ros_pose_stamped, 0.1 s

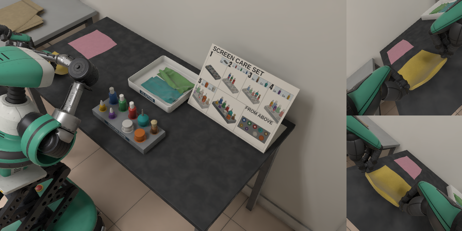R 410 227 73, 1 9 -100, 99 14 3, 0, tips 14 41 126, 21 49 125, 3 49 126, -12 47 122, -28 49 109. L 423 385 72, -1 -10 -99, -97 25 -1, 0, tips 15 -42 125, 22 -51 126, 4 -49 126, -13 -46 122, -28 -49 109. Base. Camera -169 -1016 1124, 52 41 -75, 63 -78 1
right_pose: {position: {x: 0.4099, y: 0.2265, z: 0.0731}, orientation: {x: -0.655, y: -0.754, z: -0.039, w: 0.026}}
right_gripper: {position: 0.0000}
right_thumb: {thumb_x: 0.0139, thumb_y: 0.0408, thumb_z: 0.1255}
right_index: {index_x: 0.0210, index_y: 0.0492, index_z: 0.1252}
right_middle: {middle_x: 0.0032, middle_y: 0.0488, middle_z: 0.1260}
right_ring: {ring_x: -0.0122, ring_y: 0.0468, ring_z: 0.1219}
right_little: {little_x: -0.0280, little_y: 0.0487, little_z: 0.1093}
left_pose: {position: {x: 0.4233, y: 0.3853, z: 0.0719}, orientation: {x: 0.611, y: -0.790, z: 0.035, w: 0.036}}
left_gripper: {position: 0.0000}
left_thumb: {thumb_x: 0.0148, thumb_y: -0.0417, thumb_z: 0.1249}
left_index: {index_x: 0.0223, index_y: -0.0514, index_z: 0.1260}
left_middle: {middle_x: 0.0037, middle_y: -0.0495, middle_z: 0.1255}
left_ring: {ring_x: -0.0127, ring_y: -0.0465, ring_z: 0.1219}
left_little: {little_x: -0.0277, little_y: -0.0491, little_z: 0.1093}
base: {forward: 0.0000, left: 0.0000, turn_left: 0.000}

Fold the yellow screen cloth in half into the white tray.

right_pose: {position: {x: 0.4198, y: 0.2242, z: 0.0917}, orientation: {x: -0.655, y: -0.754, z: -0.038, w: 0.025}}
right_thumb: {thumb_x: 0.0161, thumb_y: 0.0565, thumb_z: 0.1204}
right_index: {index_x: 0.0201, index_y: 0.0414, index_z: 0.1227}
right_middle: {middle_x: 0.0042, middle_y: 0.0449, middle_z: 0.1243}
right_ring: {ring_x: -0.0122, ring_y: 0.0467, ring_z: 0.1218}
right_little: {little_x: -0.0279, little_y: 0.0487, little_z: 0.1094}
left_pose: {position: {x: 0.4332, y: 0.3830, z: 0.0904}, orientation: {x: 0.611, y: -0.790, z: 0.034, w: 0.036}}
left_gripper: {position: 0.0004}
left_thumb: {thumb_x: 0.0157, thumb_y: -0.0549, thumb_z: 0.1205}
left_index: {index_x: 0.0205, index_y: -0.0414, index_z: 0.1220}
left_middle: {middle_x: 0.0045, middle_y: -0.0460, middle_z: 0.1244}
left_ring: {ring_x: -0.0127, ring_y: -0.0464, ring_z: 0.1219}
left_little: {little_x: -0.0276, little_y: -0.0495, little_z: 0.1092}
base: {forward: 0.0000, left: 0.0001, turn_left: 0.000}
